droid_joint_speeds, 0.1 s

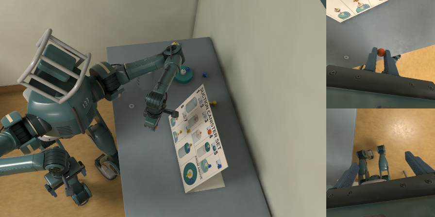R joints 146 39 -113 100 -47 98 -125, 377 -176 347, 0 0 -100, 0 -100 0, 110. L joints 125 63 -99 122 115 -101 87, 342 250 236, -1 1 -100, 44 -90 -1, 17. Torso joints 320. Base. Camera 876 -220 1502, -39 37 -84, 65 76 4

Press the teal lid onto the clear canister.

[0.00, 0.00, 0.00, 0.00, 0.00, 0.00, 0.00, 0.00, 0.00, 0.00, 0.00, 0.00, 0.00, 0.00, 0.00, 0.89, 0.000, 0.000, 0.000, 0.00]
